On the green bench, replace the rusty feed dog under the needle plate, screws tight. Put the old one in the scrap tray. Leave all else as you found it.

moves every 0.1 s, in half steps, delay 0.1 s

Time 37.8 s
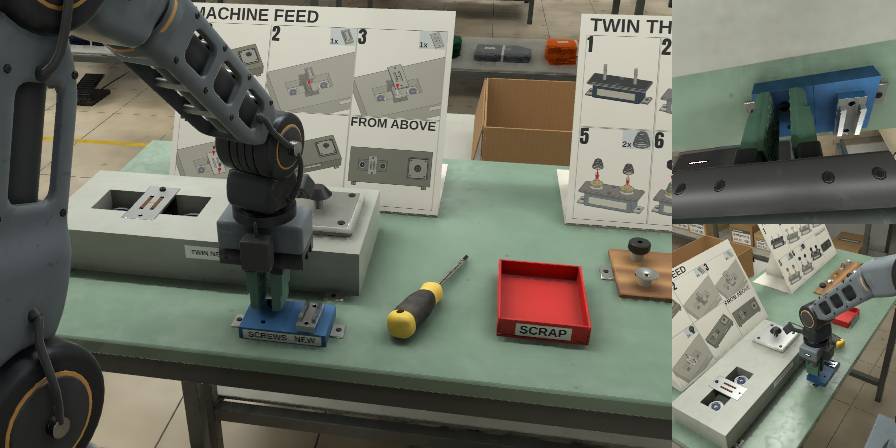C528 R480621430500600499598500482014e448517375

R491430512
R478436531
R459454556
R445478574
R440492580
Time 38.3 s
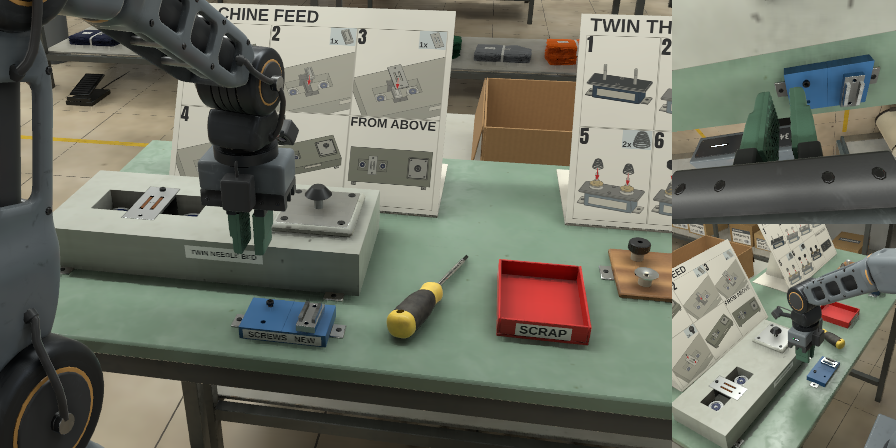C528 R474606439500600499598500482014e444515370

R439500581
R438502584
R437502585
R437502585
R437502585
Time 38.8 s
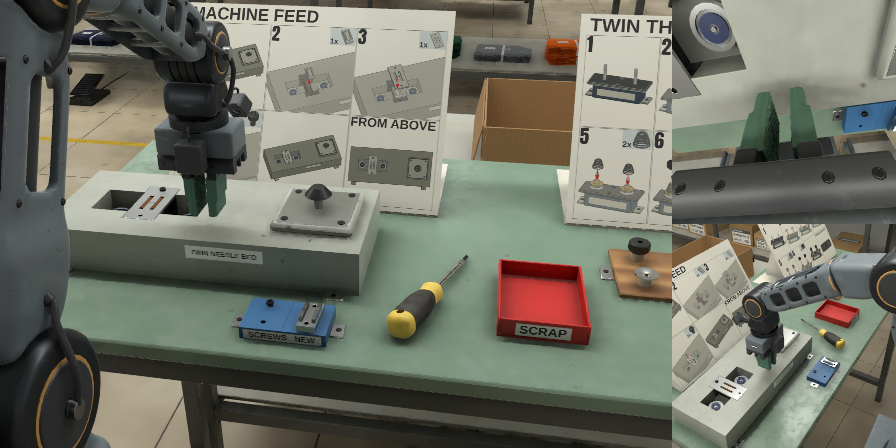C528 R457605460500600499598500482014e443519384

R437502585
R438502584
R439502581
R449510568
R468522544
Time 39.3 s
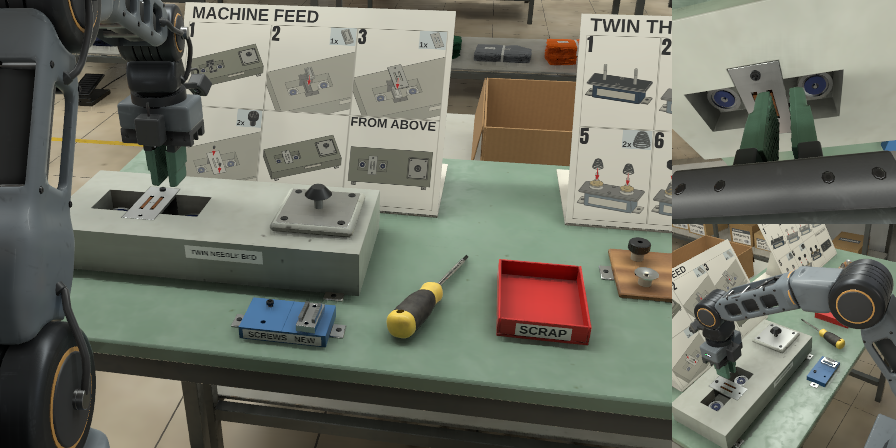C528 R441605482500600499598500482014e439528400

R486520521
R495510506503500500500
hold
hold
hold
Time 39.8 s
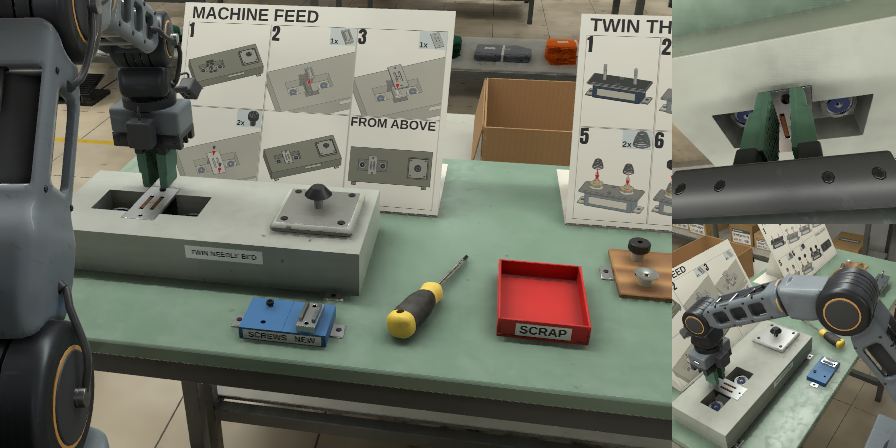C528 R438609486500600500598500482014e437532405

R503508500
R503514500
R502514499
R500508500500500500486
R500504500
hold
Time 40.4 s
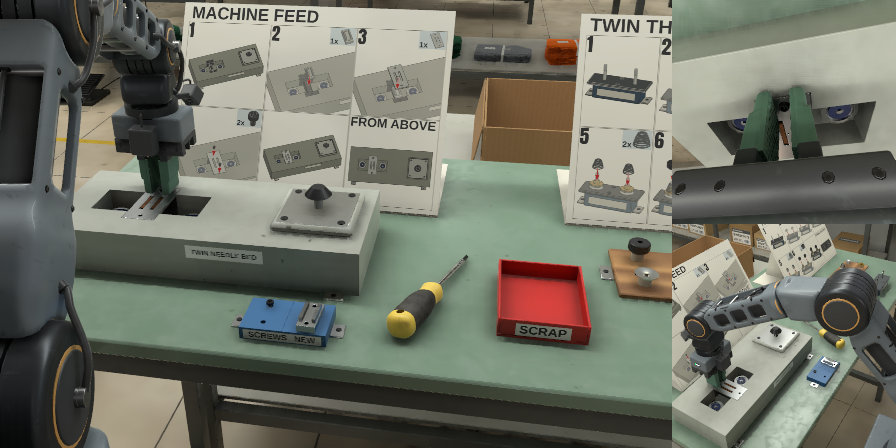C528 R438611486500600500598500482014e437532406

hold
hold
hold
R500500500500492500500
R500498500500450500500
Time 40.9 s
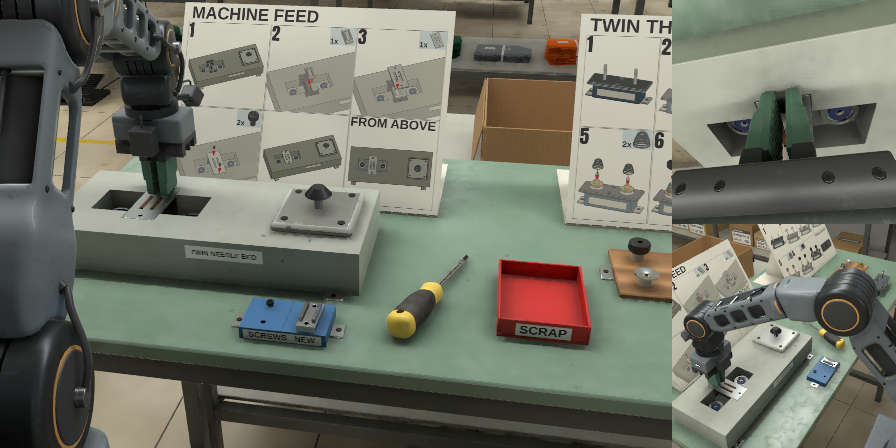C528 R438611486500600500598500482008e437532406

R500498500500406500500
R500498500500382500500
R500498500500376500500
R500498500500376500500
R500498500500376500500
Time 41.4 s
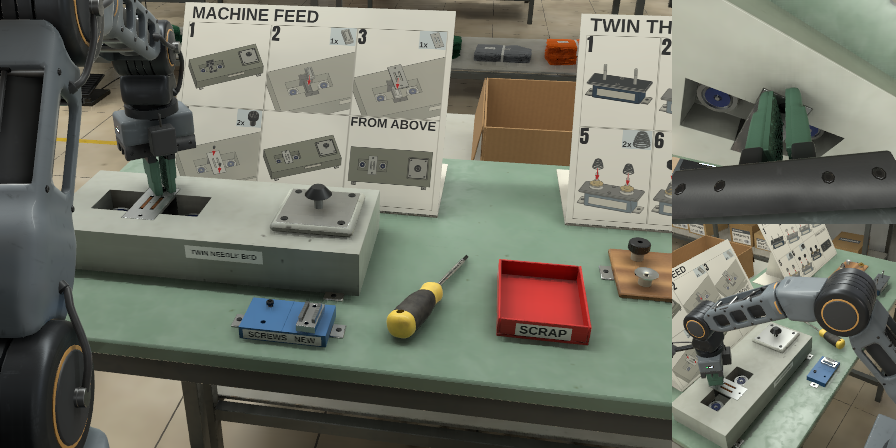C528 R438611486500600500582500557008e437532406

R500498500500374500500
R500498500500374500500
R500498500501376502500
R501498502501386502510
R501498502500428500506
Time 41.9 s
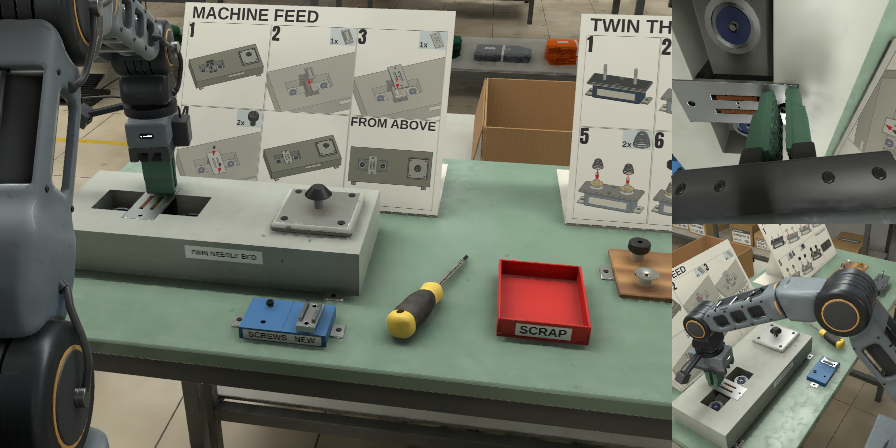C528 R438611485500600500485500599008e437532406

R501500502500484500500
R501500502500548500500
R500500500500596500500
R500500500500618500500
R500500500500624500500
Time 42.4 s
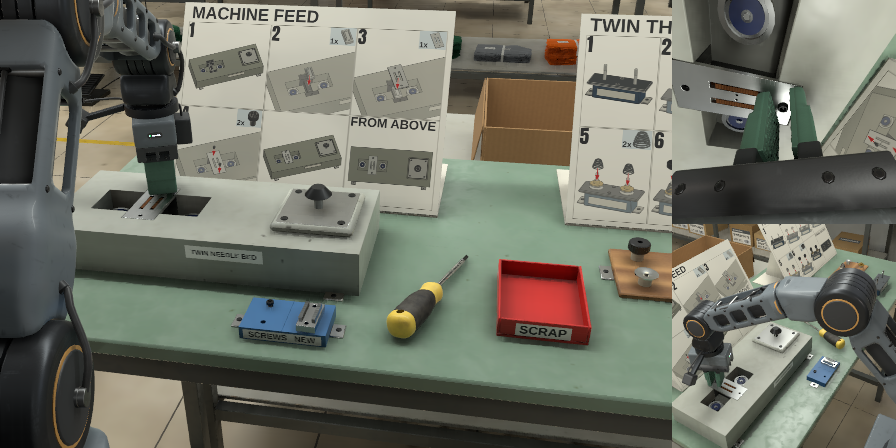C528 R438611486500600500487500599014e437532406

R502500499499622498500
R499500498499624498500
R499500498500624500500
R500500500500622500500
R501500502500624500500
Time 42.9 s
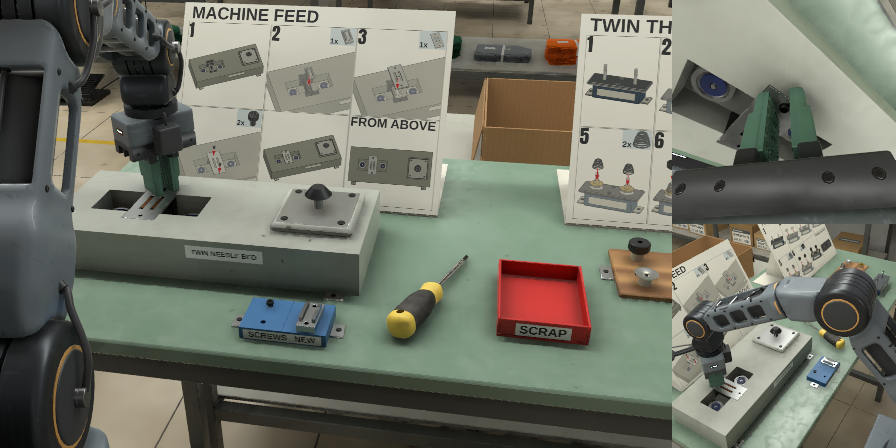C528 R438611486500600500583500555014e437532406

R500500500500622500500
R500500500500624500500
R500500500499622498500
R500500500499622498500
R500500500500624500500
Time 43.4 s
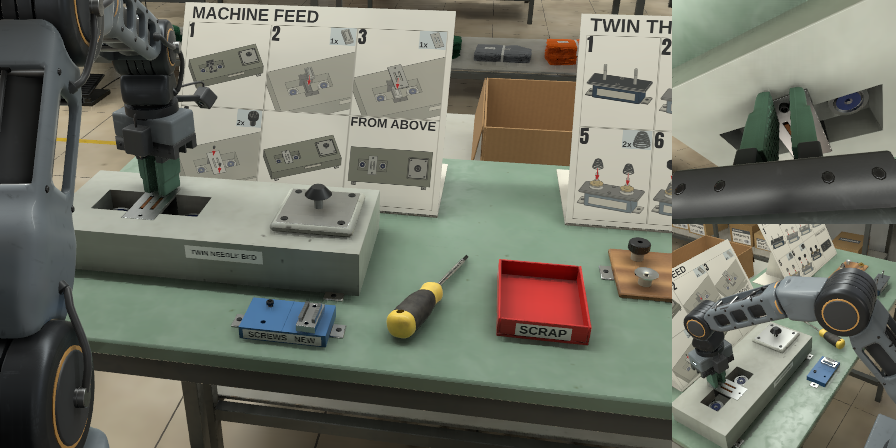C528 R438611486500600500587500450014e437532406

R500500500500624500500
R500500500500622500500
R500500500502622499500
R500498500502624499500
R500500500500622500500
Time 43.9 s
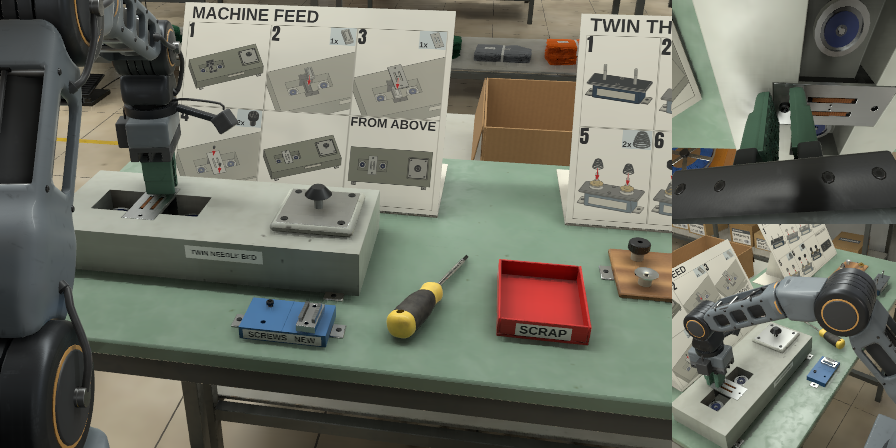C528 R438611486500600500493500400014e437532406

R500500500500614500486
R502500499500572500500
R500500500500516500500
R500500500500452500500
R500500500500404500500
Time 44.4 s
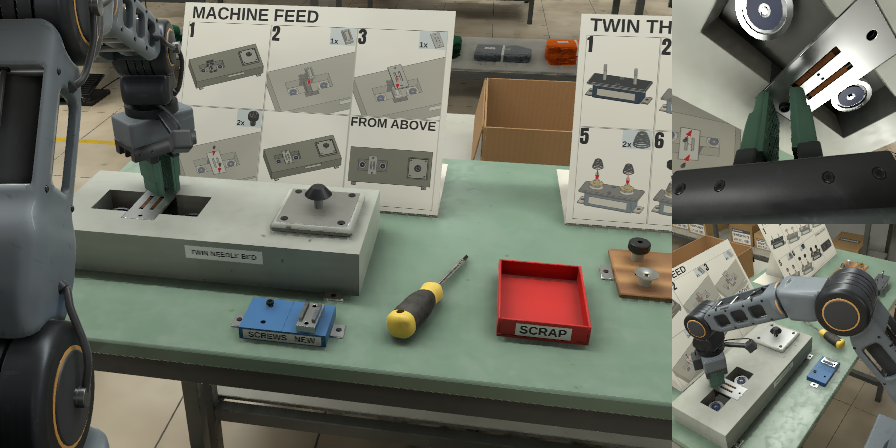C528 R438611486500600501428500431011e437532406

R500500500500382500500
R500500500500376500500
R500500500500376500500
R501500502500378500500
R501500502500376500500
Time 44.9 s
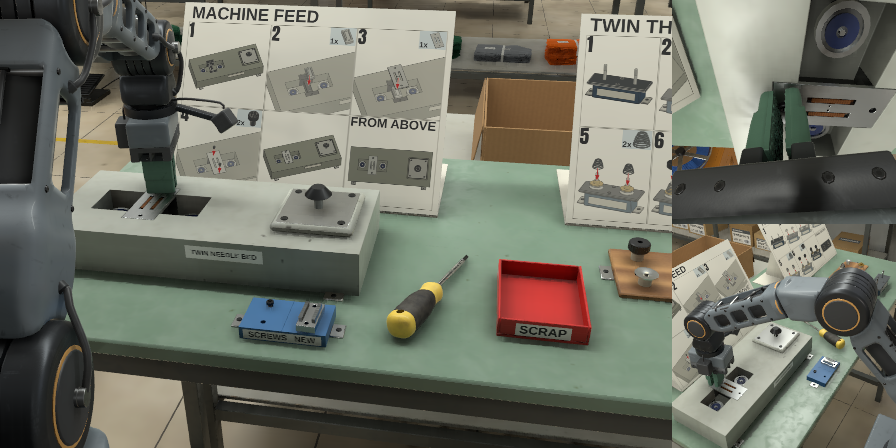C528 R438611485500600500518500402007e437532406

R501500502500376500500
R501500502500378500500
R501500502500378500500
R501500502500376500500
R501500502500378500500
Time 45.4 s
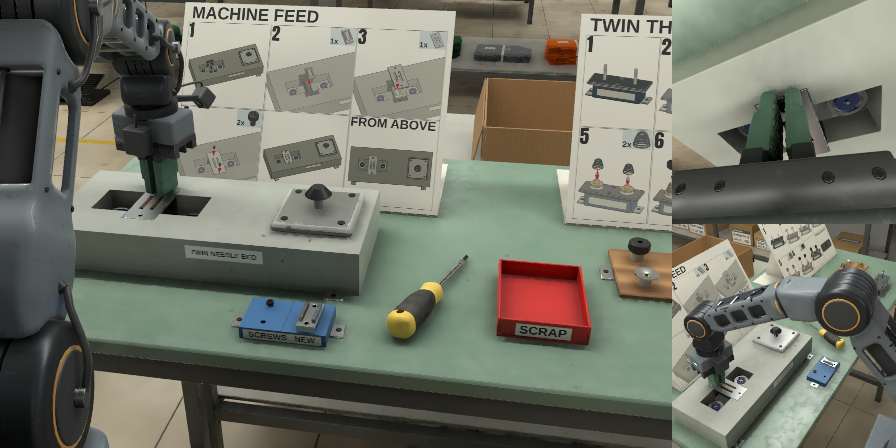C528 R438611485500600500596500473007e437532406

R500500503500378500500
R500500503500378500500
R500500503500376500500
R498500501501376502500
R498500501501378502500
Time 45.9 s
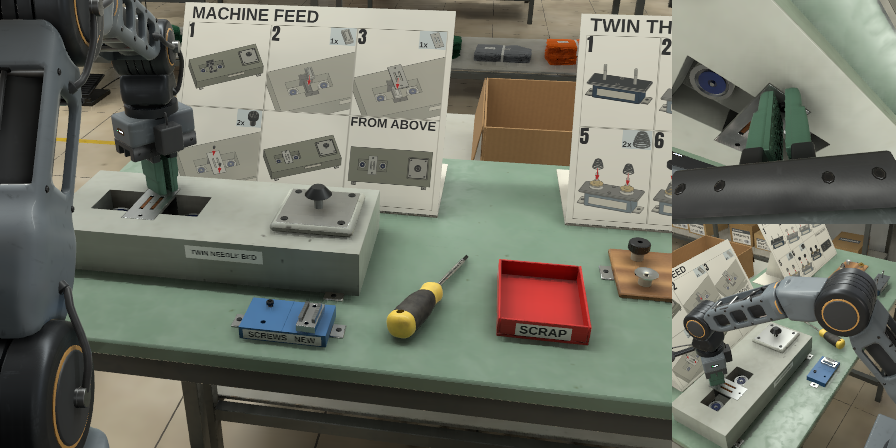C528 R438611485500600500567500574007e437532406

R498500501500378500500
R500500500500376500500
R500500500500386500510
R500500500500428500506
hold
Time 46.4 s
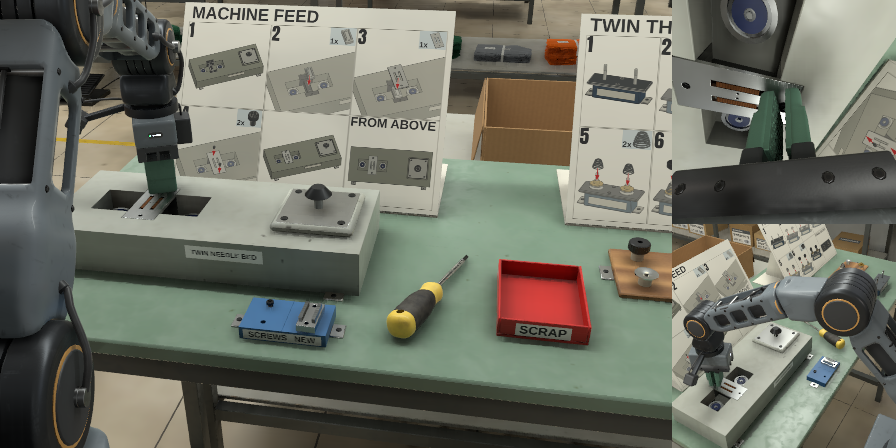C528 R438611486500600500465500594007e437532406

hold
hold
hold
hold
hold
R500500500500550500500
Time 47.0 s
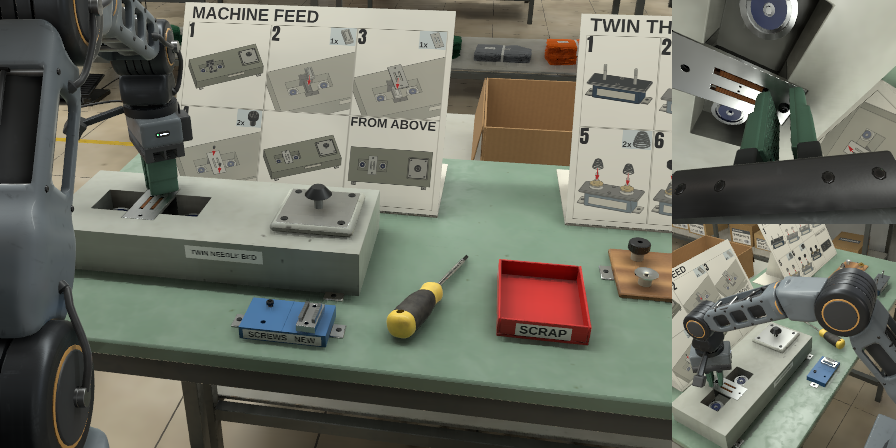C528 R438611486501600500455500589013e437532406

R500500500500600500500
R500500500500622500500
R500500500500622500500
R500500500500622500500
R500500500500624500500
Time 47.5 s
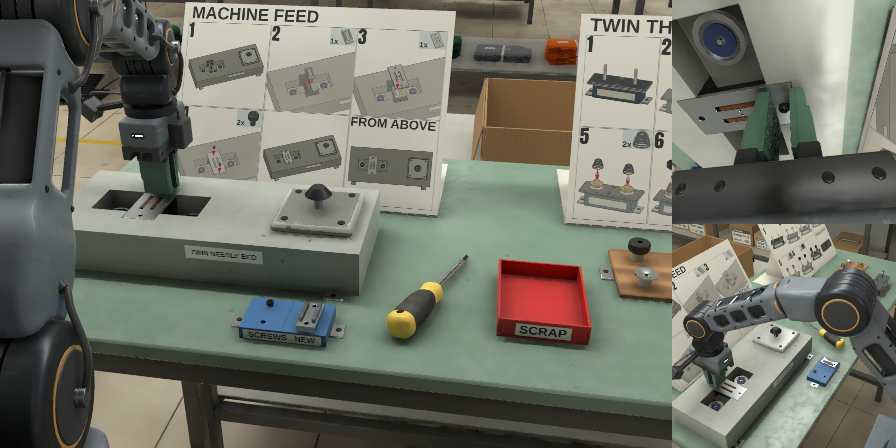C528 R438611486500600500531500595013e437532406

R500500500500624500500
R500500500500622500500
R500500500500622500500
R500500500500622500500
R500498500499624498500
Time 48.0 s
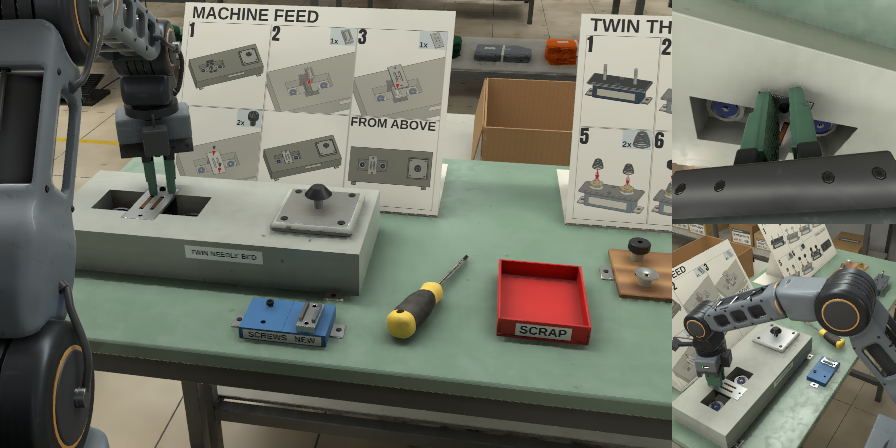C528 R438611486500600500599500514013e437532406

R500498500499624498500
R500500500500624500500
R500502500500624500500
R500500500500624500500
R500500500500622500500
